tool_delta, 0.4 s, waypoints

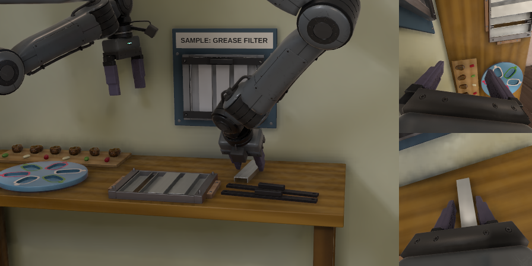R 113 435 1546, 24 72 65, 94 0 -34, 46. L -185 260 1649, 10 99 -3, -51 3 -86, 94. Camera 460, 0 23 97, 100 2 0

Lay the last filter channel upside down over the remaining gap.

R499501501500500500485 L500500500
